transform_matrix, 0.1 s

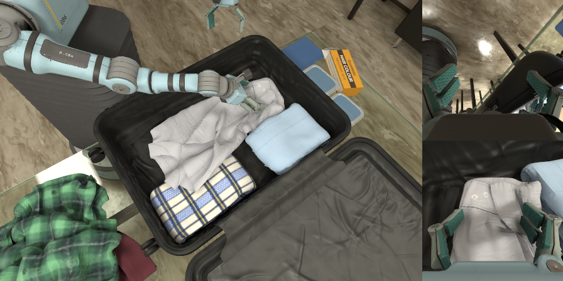R 690 -40 66, 62 42 -66, 56 -83 -1, 103. L 546 229 82, 15 -41 -90, 93 -25 27, 120. Camera 625 -614 858, -5 43 -90, 98 19 3
right matrix: 0.554 0.556 0.620 0.690 0.365 -0.831 0.419 -0.040 0.748 -0.006 -0.663 0.066; gripper: 0.103
left matrix: 0.332 0.932 0.149 0.546 0.879 -0.247 -0.408 0.229 -0.344 0.266 -0.901 0.082; gripper: 0.120

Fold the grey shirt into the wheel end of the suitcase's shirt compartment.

right matrix: 0.554 0.556 0.619 0.690 0.365 -0.831 0.420 -0.041 0.748 -0.007 -0.663 0.062
left matrix: 0.332 0.932 0.148 0.546 0.879 -0.248 -0.408 0.229 -0.343 0.266 -0.901 0.082
